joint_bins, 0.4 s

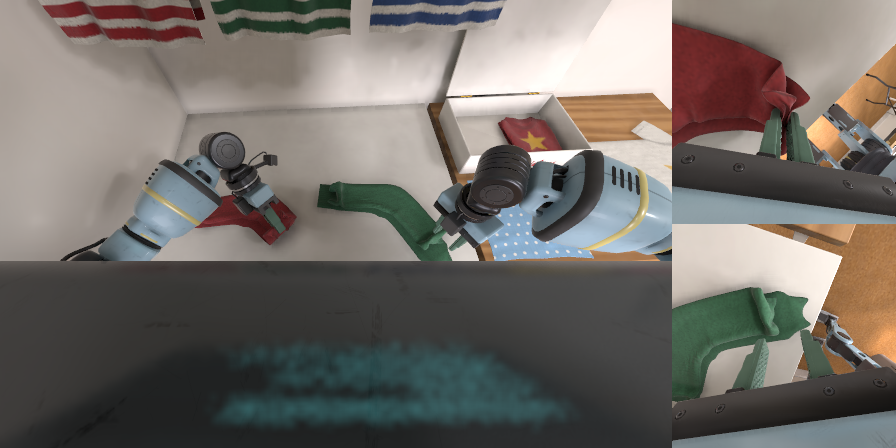R joints 72 55 -74 121 65 -88 121, 379 -243 214, 0 0 -100, -84 -54 -1, 40. L joints 53 25 -40 86 73 -102 -3, 426 140 173, -36 -40 -84, -58 -62 53, 8. Torso joints 470. Base. Head 0 62. Camera 136 0 729, 47 0 -88, 0 -100 0

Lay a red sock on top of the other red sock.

128 128 128 128 128 128 128 92 138 124 130 83 159 123 99 14 128 128 128 128 128 128
